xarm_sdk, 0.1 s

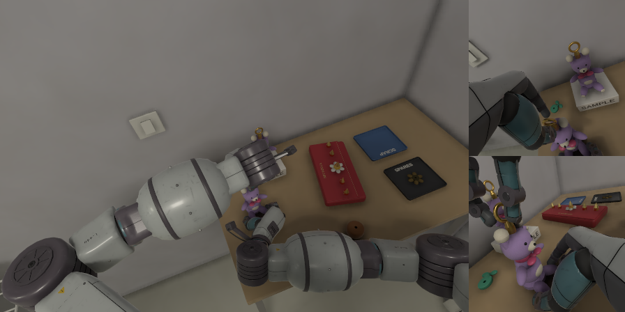R 565 352 18, 55 45 -71, 64 -77 1, 38, tips 24 18 153, 21 99 154, 9 55 79. L 596 378 161, 0 0 -100, -72 -69 0, 10, tips 21 -37 153, 23 -79 155, 9 -55 93. Base. Camera 128 224 872, 61 22 -76, 15 -98 -16
right.set_servo_cartesian([565.3, 352.1, 18.2, 179.1, -45.0, 40.5])
right.set_gripper_position(275)
right.move_thumb(24.4, 18.1, 153.0)
right.move_index(21.1, 98.7, 154.4)
right.move_middle(8.7, 55.3, 78.6)
left.set_servo_cartesian([596.1, 377.7, 160.9, 179.9, -0.1, -46.1])
left.set_gripper_position(70)
left.move_thumb(21.4, -36.7, 153.2)
left.move_index(23.3, -79.2, 155.0)
left.move_middle(8.7, -54.6, 92.7)
base.move(0.0, 0.0, 0.0)

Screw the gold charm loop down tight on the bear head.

right.set_servo_cartesian([565.5, 352.2, 16.9, 179.5, -45.0, 40.2])
right.set_gripper_position(170)
right.move_thumb(25.1, 40.1, 149.8)
right.move_index(23.2, 77.8, 151.5)
right.move_middle(8.7, 55.4, 78.6)
left.set_servo_cartesian([596.3, 377.7, 161.0, 179.9, -0.2, -50.5])
left.set_gripper_position(30)
left.move_thumb(21.4, -40.7, 153.2)
left.move_index(23.8, -74.2, 155.0)
left.move_middle(8.7, -54.5, 92.8)
base.move(0.0, -0.1, 0.0)
